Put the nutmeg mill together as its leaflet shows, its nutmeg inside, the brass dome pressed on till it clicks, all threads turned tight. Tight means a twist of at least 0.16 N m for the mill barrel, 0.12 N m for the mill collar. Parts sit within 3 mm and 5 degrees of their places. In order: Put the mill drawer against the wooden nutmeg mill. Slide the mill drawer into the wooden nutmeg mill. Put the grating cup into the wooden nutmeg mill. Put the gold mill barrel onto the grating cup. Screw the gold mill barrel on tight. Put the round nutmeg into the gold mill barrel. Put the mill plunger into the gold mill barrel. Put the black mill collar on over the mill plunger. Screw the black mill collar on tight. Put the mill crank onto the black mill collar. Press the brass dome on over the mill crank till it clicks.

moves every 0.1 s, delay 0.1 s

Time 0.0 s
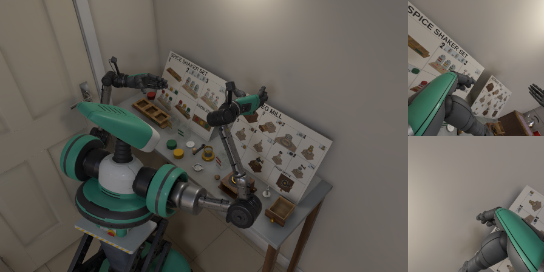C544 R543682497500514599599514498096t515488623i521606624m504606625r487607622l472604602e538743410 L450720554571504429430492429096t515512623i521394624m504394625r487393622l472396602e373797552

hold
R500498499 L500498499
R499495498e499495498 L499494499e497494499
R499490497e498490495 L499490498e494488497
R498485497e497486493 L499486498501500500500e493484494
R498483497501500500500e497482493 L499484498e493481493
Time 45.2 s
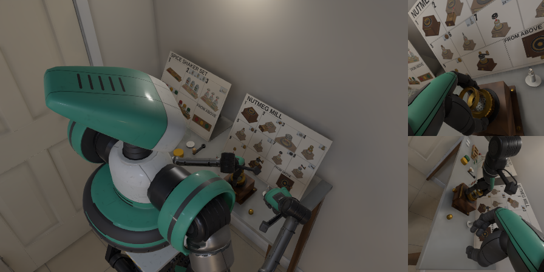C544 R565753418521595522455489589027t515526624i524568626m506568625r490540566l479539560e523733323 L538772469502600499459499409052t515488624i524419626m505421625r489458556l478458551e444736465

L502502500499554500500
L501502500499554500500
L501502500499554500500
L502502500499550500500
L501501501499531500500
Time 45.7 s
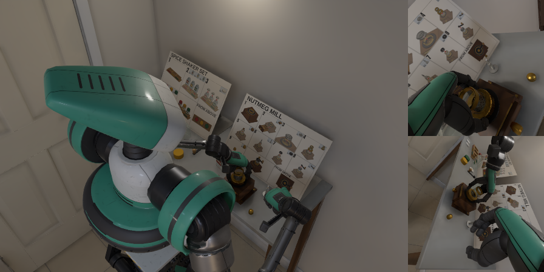C544 R565753418521595522455489589027t515526624i524568626m506568625r490540566l479539560e523733323 L539771469499600499401499484052t515488624i524420625m505422625r489458556l478458551e432727483

L500501501499512500500
hold
hold
L500502500500522501500
L501502499500543501500
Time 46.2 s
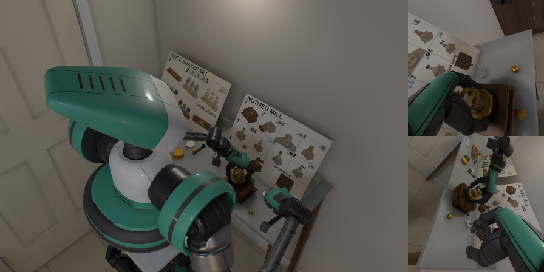C544 R565753418521595522455489589027t515526624i524568626m506568625r490540566l479539560e523733323 L539771469500600498401500512052t516488624i524420625m505422625r489458556l478458551e432722487

L501502500500552501500
L501502499500554501500
L501502499500554501500
L501502499500554501500t500477497i498513498m501510498r500499500
L500502499500554501500
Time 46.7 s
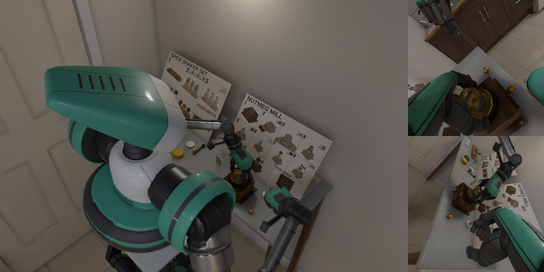C544 R565753418521595522455489589027t515526624i524568626m506568625r490540566l479539560e523733323 L540771468498600499446500584052t516488624i524420625m505422625r489458556l478458551e448715490

L500502499501554501500
L499502499501554501500
L499501500501551501500
L499501501501533501500t499477496
hold
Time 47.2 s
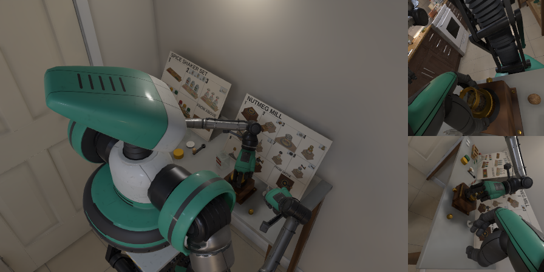C544 R565753418521595522455489589027t515526624i524568626m506568625r490540566l479539560e523733323 L540771467499600500539500592052t516488624i523420625m506422625r490457556l478458551e474706479

hold
L500501502
Lt500483498i499510499m501508498
Lt500494500i500503500m500503500
L501500501t501501500i500499500m499500500
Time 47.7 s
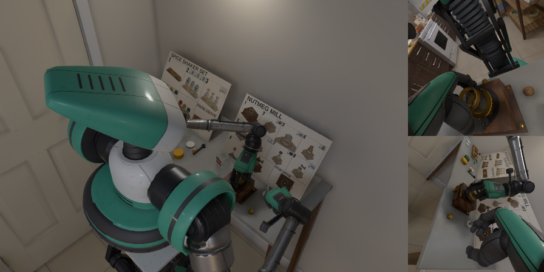C544 R565753418521595522455489589027t515526624i524568626m506568625r490540566l479539560e523733323 L540771467498600501549500587053t515488624i523420625m506421625r490457556l478458551e477705477

Lt501502500i500499500m500499500
L500501501501497500500t500502500i499499500m500499500
L500501502500479500500t500502500i499498500m500498500
L501501502500459499500t500505500i500495500m500494500r500501501l500501501e463515526
L500500503500448499500t500505500i500493500m500492500r500500503l500500503
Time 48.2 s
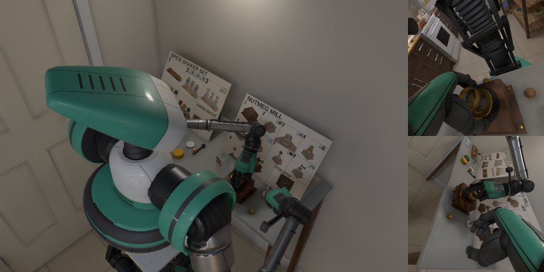C544 R566753418521595522455489589027t515526624i524568626m506568625r490540566l479539560e523733323 L540772467498600501538499593058t515491624i523417625m506419625r490457556l478458551e474706479

L499499503500446499500m500493500r500501504l500501504
L499499502499446498500i500498500r500501503l501502506
L499499501499446498500i500501500m500499500r500503504
L499499501500446498500r500502504l501501502
L499499501500447498500l500500502
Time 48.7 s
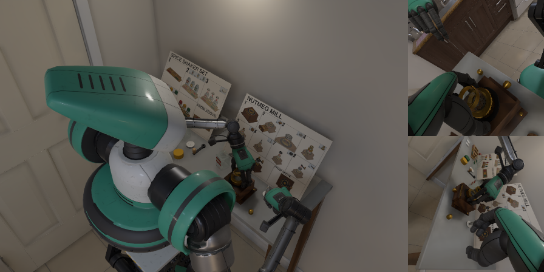C544 R565753418521595522455489589027t515526624i524568626m506568625r490540566l479539560e523733323 L540772468498600500454499589070t515496624i523410625m506411625r490459560l478460556e448715490

L498499501500448498500r500500502
L498499500500449498500t500499500r500500502
L498499499500448498500
L498499499501447499500l501501501
L499499499501447499500r500499501
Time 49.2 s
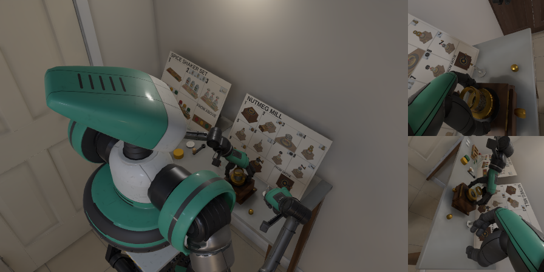C544 R565753418521595522455489589027t515526624i524568626m506568625r490540566l479539560e523733323 L539772469499600499401499513070t515496624i523411625m506411625r490460565l478460559e432722487

L499499499501446499500e515524467
L499499499501446500500
L499499498502446500500
L499500498502446501500e538512460
L499499498501446501500t500498500i500503500m500502500
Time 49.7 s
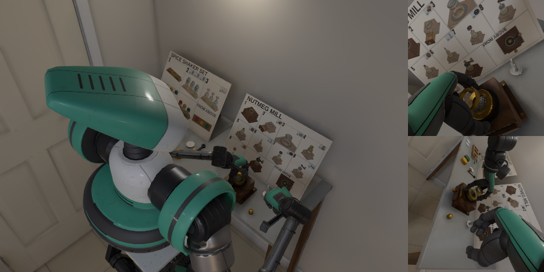C544 R565753418521595522455489589027t515526624i524568626m506568625r490540566l479539560e523733323 L538772469501600499442499419069t515495624i523411625m506411625r490460566l479461560e440734470

L500499497501446501500t500492500i500508500m500508500e544499463
L500500497501448501500t500488500i500512500m500512500e543492469
L500499498501466501500t500488500i500511500m500512500
L499498499501486501500t501497500i500501500m501500500l500500499
Lt502489499i499505500m500501499r500500498l500500498
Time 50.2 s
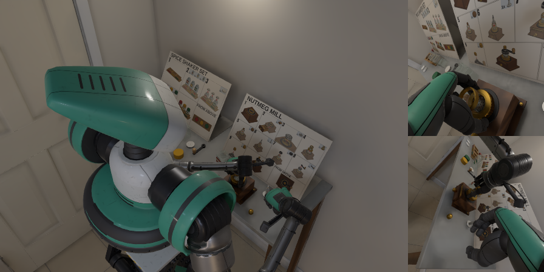C544 R566753418521595522455489589027t515526624i524568626m506568625r490540566l479539560e523733323 L538772468500600499525499403055t514489625i524419626m506420626r490460566l479461560e459734453

L499499500500502500500t502481497i499509499m500506498r500500497l501500497
L500499501500520500500t502479497i499511499m499508498e486500522
L500500502500540500500t502477496i499514498m500510498r500500497l501499497
L500500503500551500500m500510498r500500497e462499543
L500500502500554501500l501500498e460497538
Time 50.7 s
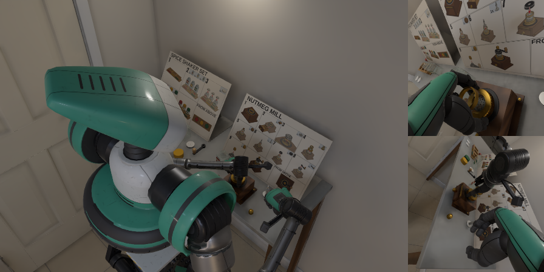C544 R566753418521595522455489589027t515526624i524568626m506568625r490540566l479539560e523733323 L538772468500600500499500400053t515487624i524419625m506420625r490460563l479461557e454734460

L501500502500554501500r500500497l500500498
L502500501499554500500
L502500501499554500500r500499497l500500498
L502500501499554500500
L502501500499554500500r500499498l500499498
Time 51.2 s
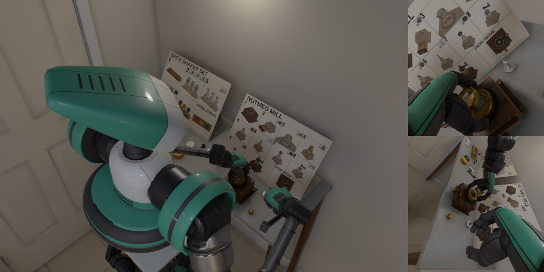C544 R565753418521595522455489589027t515526624i524568626m506568625r490540566l479539560e523733323 L538772469499600500422499437053t515488624i524419625m506421625r490460559l479460554e436729479

L502501500499553500500
L502501500499551500500
L502501500499550500500r500499499l500499499
L502501500499550500500
L502501499499550501500
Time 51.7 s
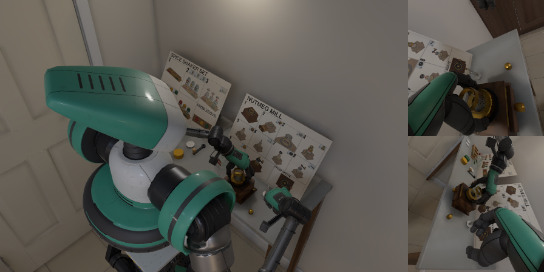C544 R565753418521595522455489589027t515526624i524568626m506568625r490540566l479539560e523733323 L539772469499600501404499528053t516488624i524419625m506421625r490459557l478460552e435716493

L502501499500551501500m500508499r499499499l500499500
L502502498500553501500
L501502498500554501500
L500501497500554501500e553484482
L500501497500554501500t499477497
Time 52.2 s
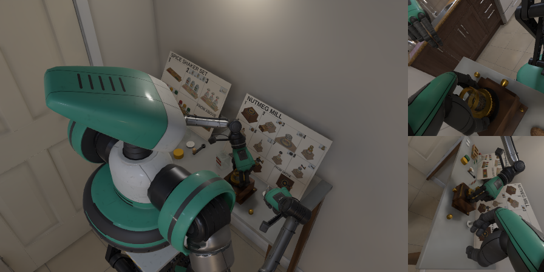C544 R565753418521595522455489589027t515526624i524568626m506568625r490540566l479539560e523733323 L540771468501600501466499594053t517488624i524419625m506421625r490457556l478458551e455710490

L500501498500554502500
L500500498501541501500
L500500499501520501500
hold
hold
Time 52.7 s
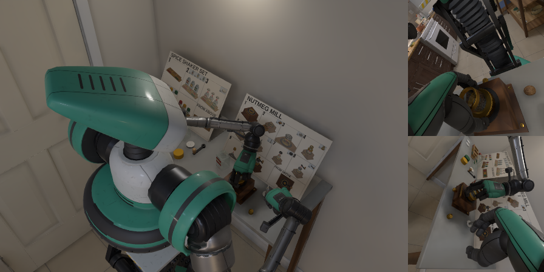C544 R565753418521595522455489589027t515526624i524568626m506568625r490540566l479539560e523733323 L540771467501600500547500588053t516488625i524419625m506421625r490457556l478458551e476703479

hold
Lt500489499i499506500m500504500
Lt501500500i500499500m500501500
Lt500501500m500499500
L500500500500496500500t500502500i500498500m500498500
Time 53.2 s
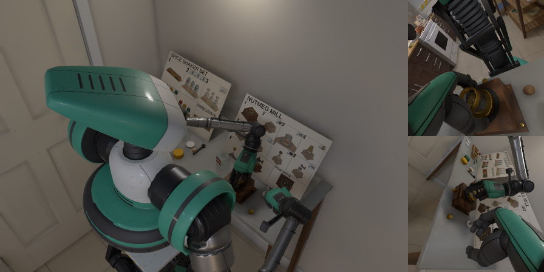C544 R565753418521595522455489589027t515526624i524568626m506568625r490540566l479539560e523733323 L540771467500600500549500587054t516489625i524418625m506421625r490457556l478458551e476703478

L500500500500478499500t500502500i500498500m500498500e481506517
L501501501500459499500t500503500i500497500m500497500
L500501503500449499500t500506500i500494500m500492500r500501502l500500502
L499500503500446499500t499504500r500502506l501502505
L499499502499446499500i499497500r500501505l501503505e447510523
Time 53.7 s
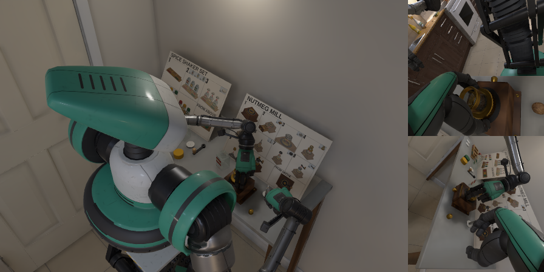C544 R566753418521595522455489589027t515526624i524568626m506568625r490540566l479539560e523733323 L540772467500600501501499600063t516493625i524414625m506416625r490457556l478458551e464707487

L499499502499446498500l501502505
L499499501499448498500r501502503l500500503
L498499501499451498500r501502503l500500502e462508505
L498499500500452499500r500501503l500500502
L498499500500452499500
